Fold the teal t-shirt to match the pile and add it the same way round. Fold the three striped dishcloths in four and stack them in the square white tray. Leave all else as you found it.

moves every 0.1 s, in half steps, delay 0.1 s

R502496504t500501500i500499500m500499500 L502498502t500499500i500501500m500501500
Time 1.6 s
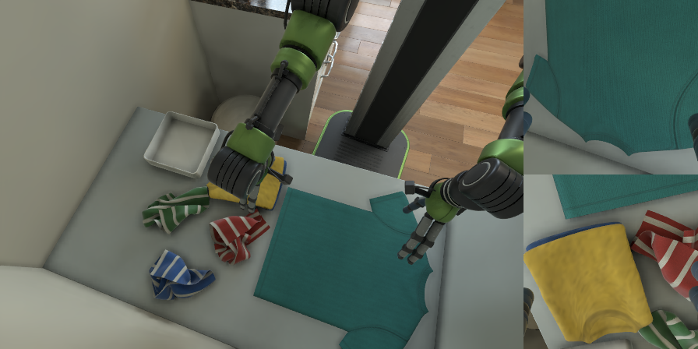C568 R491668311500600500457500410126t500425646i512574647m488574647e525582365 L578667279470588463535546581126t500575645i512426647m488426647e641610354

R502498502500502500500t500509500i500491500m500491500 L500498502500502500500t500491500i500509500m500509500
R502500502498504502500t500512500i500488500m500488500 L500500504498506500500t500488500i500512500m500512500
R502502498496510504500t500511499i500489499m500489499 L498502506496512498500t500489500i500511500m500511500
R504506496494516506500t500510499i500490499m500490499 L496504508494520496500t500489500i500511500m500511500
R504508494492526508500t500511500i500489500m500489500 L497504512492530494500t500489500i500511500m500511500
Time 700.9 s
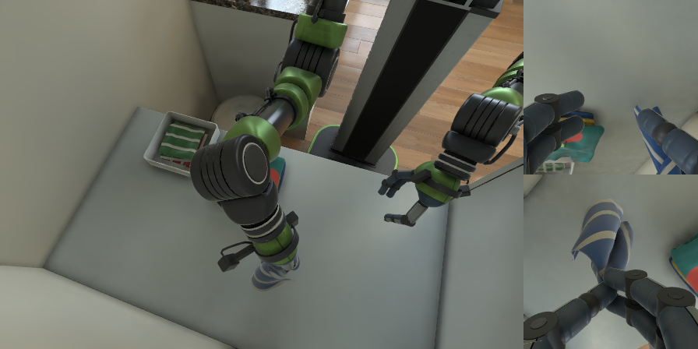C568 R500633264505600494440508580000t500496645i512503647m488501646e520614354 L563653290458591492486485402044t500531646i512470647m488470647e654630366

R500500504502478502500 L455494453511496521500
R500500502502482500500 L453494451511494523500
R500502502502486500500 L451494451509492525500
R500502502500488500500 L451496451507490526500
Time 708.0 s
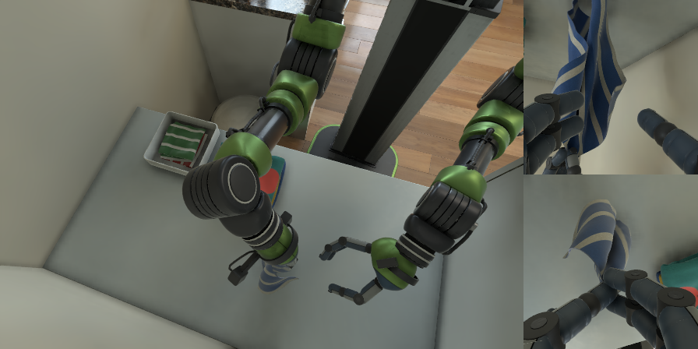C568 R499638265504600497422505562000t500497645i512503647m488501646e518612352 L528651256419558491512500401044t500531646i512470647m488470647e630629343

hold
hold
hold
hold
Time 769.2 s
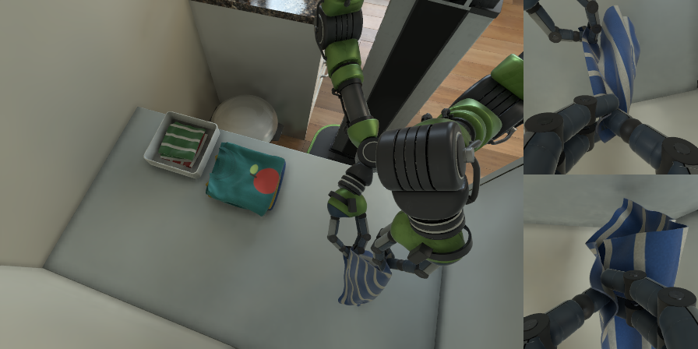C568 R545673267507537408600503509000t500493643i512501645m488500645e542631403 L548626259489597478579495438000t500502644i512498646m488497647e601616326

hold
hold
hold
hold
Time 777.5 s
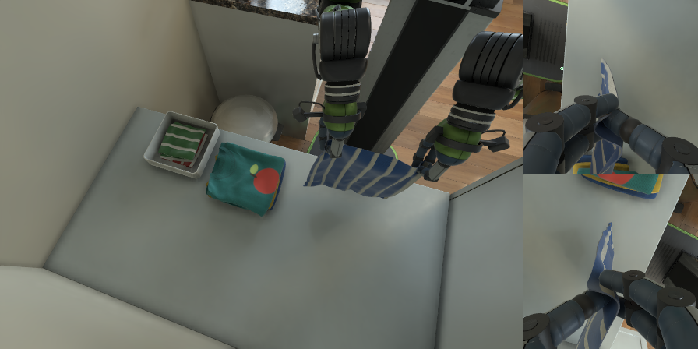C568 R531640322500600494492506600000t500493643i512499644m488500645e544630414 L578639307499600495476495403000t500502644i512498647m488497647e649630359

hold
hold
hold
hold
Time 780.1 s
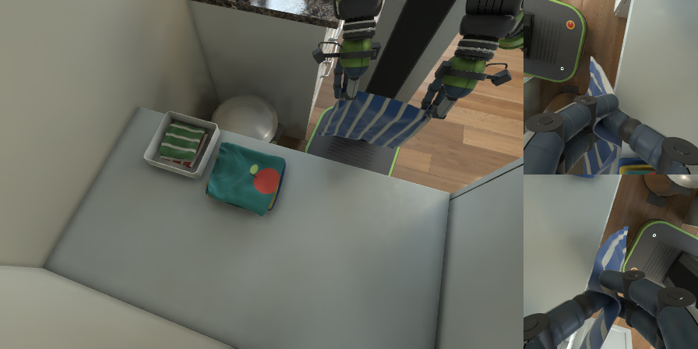C568 R542639357500600494492506599000t500493643i512499644m488500645e555630447 L590639342498600494476494403000t500502644i512498647m488497647e659630393

hold
hold
hold
hold
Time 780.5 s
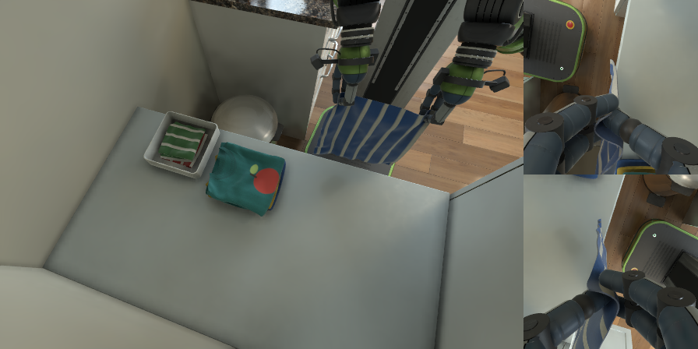C568 R541640353501600495492505600000t500493643i512499644m488500645e555630447 L589640339499600495476495403000t500502644i512498647m488497647e659630392

hold
hold
hold
hold
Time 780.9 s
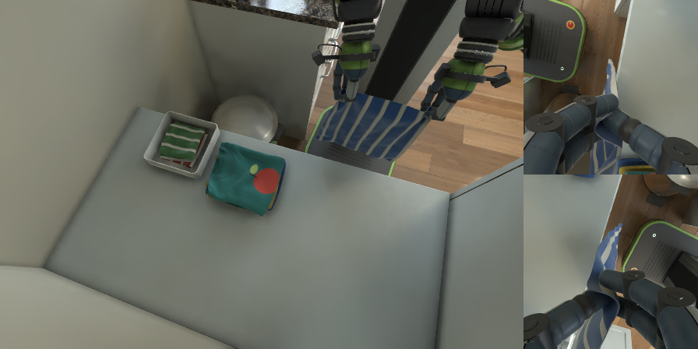C568 R542640355500600494492506599000t500493643i512499644m488500645e555630447 L589639340499600495476495403000t500502644i512498647m488497647e660630393

hold
hold
hold
hold
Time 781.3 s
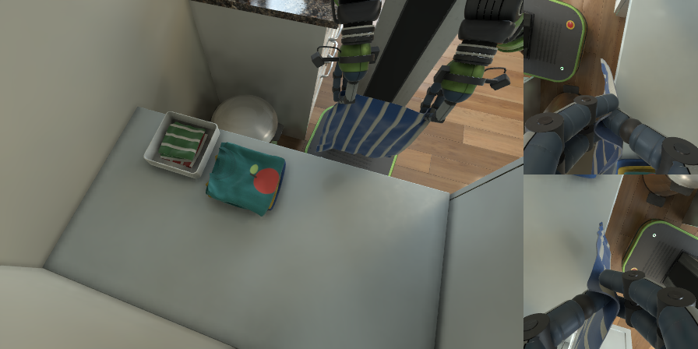C568 R541640354500600494492506600000t500493643i512499644m488500645e555630447 L589639340499600495476495403000t500502644i512498647m488497647e659630392

hold
hold
hold
hold
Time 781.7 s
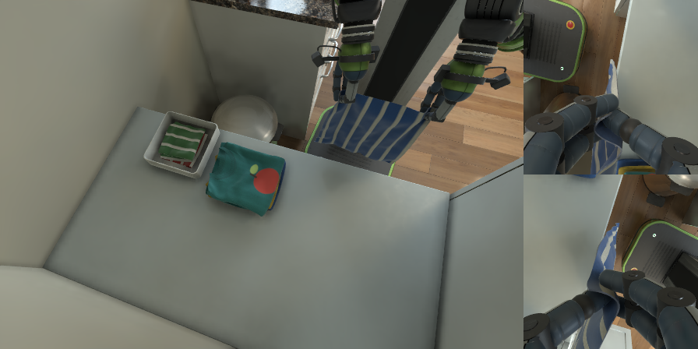C568 R541640355500600494492506600000t500493643i512499644m488500645e555630447 L589639340499600495476495403000t500502644i512498647m488497647e659630393

hold
hold
hold
hold
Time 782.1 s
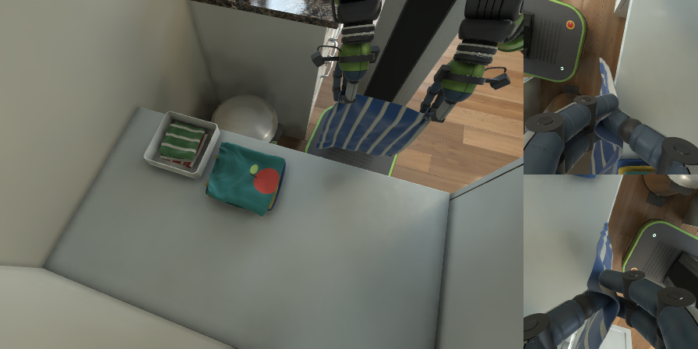C568 R541640355500600494492506600000t500493643i512499644m488500645e555630447 L589639340499600495476495403000t500502644i512498647m488497647e659630393

hold
hold
hold
hold
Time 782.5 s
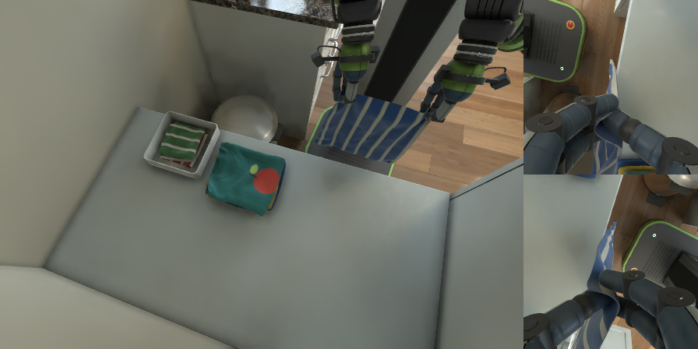C568 R541640355500600494492506600000t500493643i512499644m488500645e555630447 L589639340499600495476495403000t500502644i512498647m488497647e659630393

hold
hold
hold
hold
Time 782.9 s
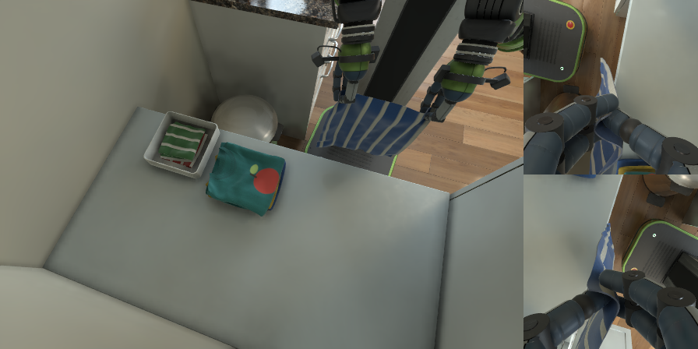C568 R541640355500600494492506600000t500493643i512499644m488500645e555630447 L589639340499600495476495403000t500502644i512498647m488497647e659630393

hold
hold
hold
hold
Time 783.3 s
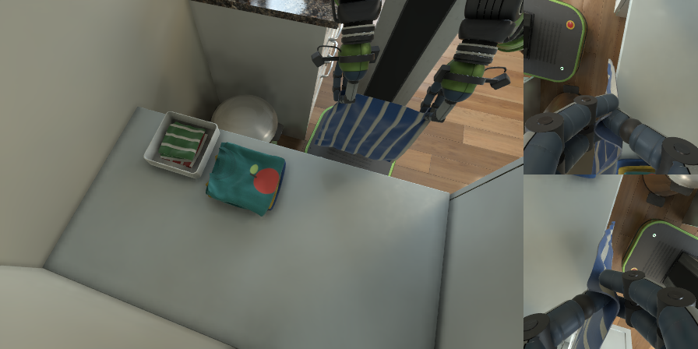C568 R541640355500600494492506600000t500493643i512499644m488500645e555630447 L589639340499600495476495403000t500502644i512498647m488497647e659630393

hold
hold
hold
hold
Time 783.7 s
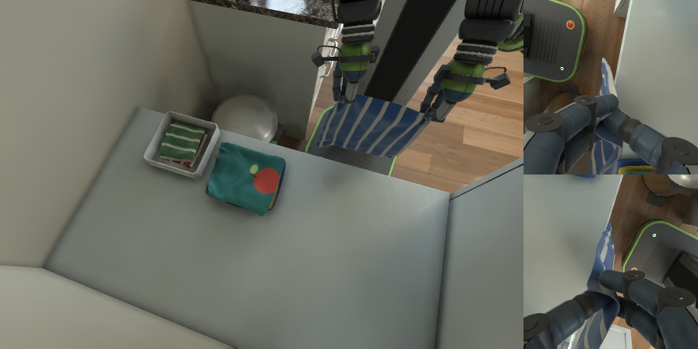C568 R541640355500600494492506600000t500493643i512499644m488500645e555630447 L589639340499600495476495403000t500502644i512498647m488497647e659630393

hold
hold
hold
hold
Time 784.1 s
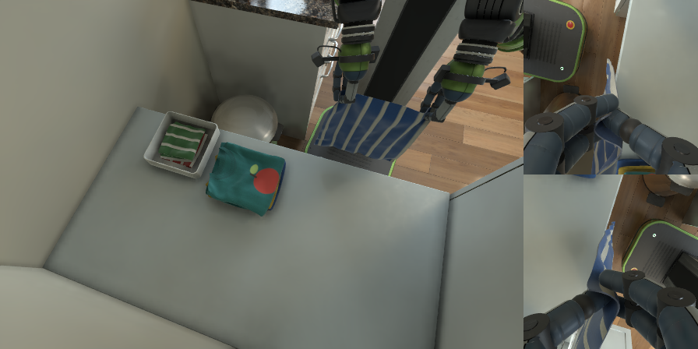C568 R541640355500600494492506600000t500493643i512499644m488500645e555630447 L589639340499600495476495403000t500502644i512498647m488497647e659630393

hold
hold
hold
hold
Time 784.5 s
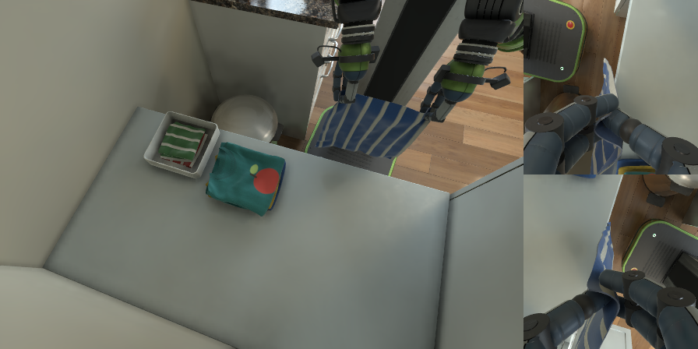C568 R541640355500600494492506600000t500493643i512499644m488500645e555630447 L589639340499600495476495403000t500502644i512498647m488497647e659630393

hold
hold
hold
hold
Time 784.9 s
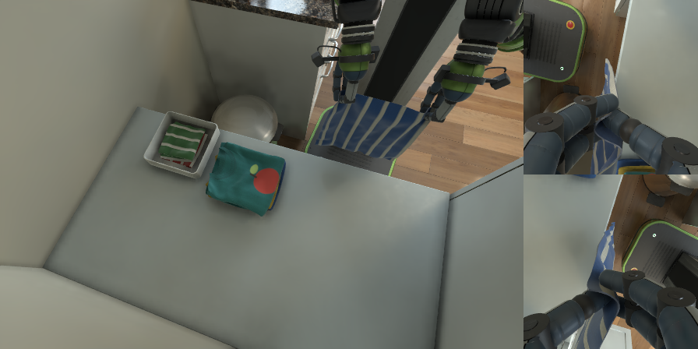C568 R541640355500600494492506600000t500493643i512499644m488500645e555630447 L589639340499600495476495403000t500502644i512498647m488497647e659630393

hold
hold
hold
hold
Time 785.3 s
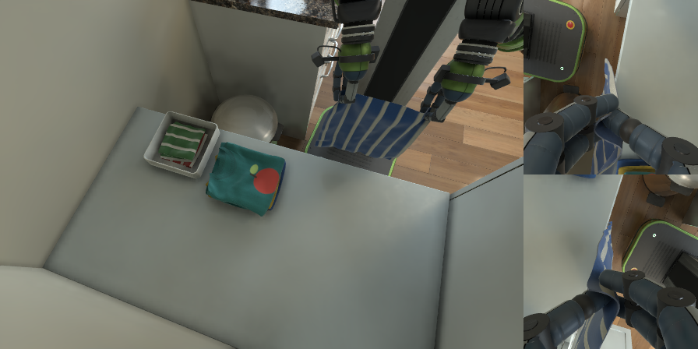C568 R541640355500600494492506600000t500493643i512499644m488500645e555630447 L589639340499600495476495403000t500502644i512498647m488497647e659630393

hold
hold
hold
hold
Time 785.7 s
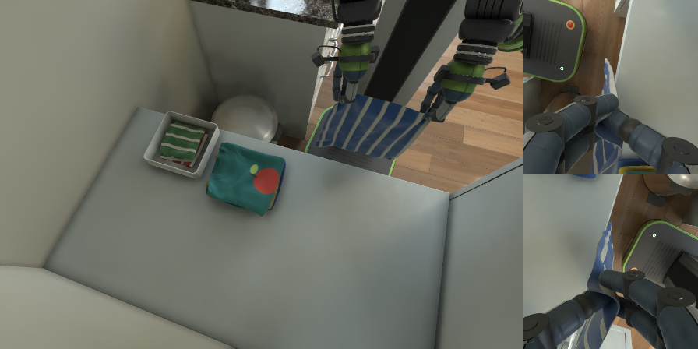C568 R541640355500600494492506600000t500493643i512499644m488500645e555630447 L589639340499600495476495403000t500502644i512498647m488497647e659630393

hold
hold
hold
hold
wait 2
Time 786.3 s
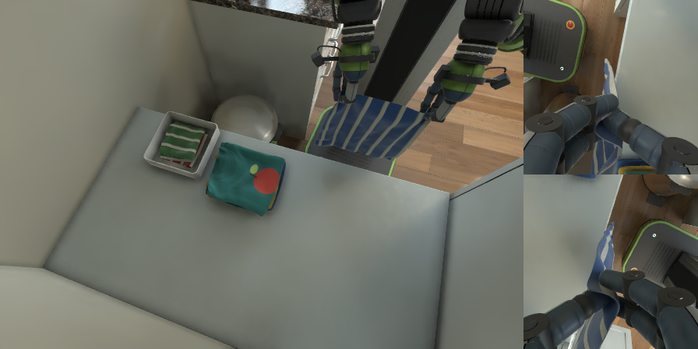C568 R541640355500600494492506600000t500493643i512499644m488500645e555630447 L589639340499600495476495403000t500502644i512498647m488497647e659630393

hold
hold
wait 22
R502502504 L502502502
R502504506 L502504504
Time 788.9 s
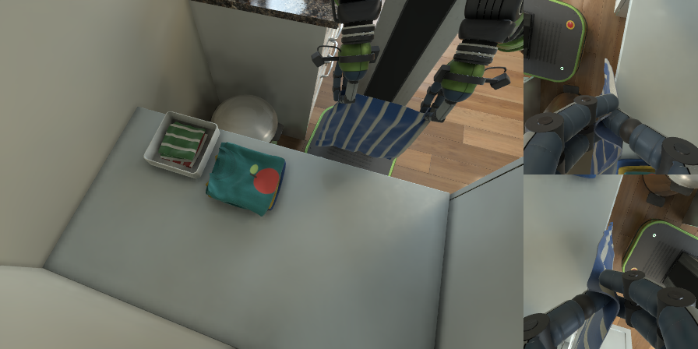C568 R541640355500600494492506600000t500493643i512499644m488500645e555630447 L589639340499600495476495403000t500502644i512498647m488497647e659630393

R504510508 L504510506
R505516512 L504516508
R507524512500502500500 L506524508
R509530512 L506530506
